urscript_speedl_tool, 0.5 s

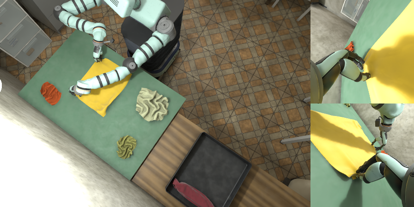R -373 1224 606, -2 100 -5, -42 -5 -91, 0, tips 11 31 104, 18 40 105, 6 42 105. L -504 1232 373, -10 97 -22, 92 1 -39, 27, tips 12 -22 105, 17 -68 106, 3 -55 106. Base. Camera 1245, -1 97 25, 100 1 0

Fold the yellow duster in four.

speedl(in_tool([0.000, 0.000, 0.000, 0.00, 0.00, 0.00]), a=5) # right
rq_move(255) # right
set_thumb([0.000, 0.000, 0.000]) # right
set_index([0.000, 0.000, 0.000]) # right
set_middle([0.000, 0.000, 0.000]) # right
speedl(in_tool([0.000, 0.010, 0.000, 0.00, -0.01, 0.00]), a=5) # left
rq_move(212) # left
set_thumb([0.000, -0.014, -0.002]) # left
set_index([0.002, -0.013, -0.002]) # left
set_middle([0.000, 0.018, -0.002]) # left
set_base([0.000, 0.000, 0.000])
